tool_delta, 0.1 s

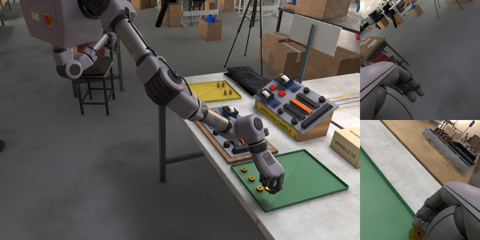R 319 713 782, 0 100 0, 63 -1 -78, 18, tips 15 29 124, 22 62 125, 5 62 126, -11 40 63, -27 38 57. L -365 556 1681, 0 100 0, -5 0 -100, 60, tips 15 -9 124, 24 -84 125, 5 -84 125, -11 -40 66, -27 -38 60. Base. Camera 773, 1 50 86, 100 -2 0

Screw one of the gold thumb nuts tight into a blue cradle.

R516458480501500490485t501513497i499493498m500491496r500500498l500500498 L500500500500500500499t500500500i500500500m500500500r500500499l500500500 B500500500
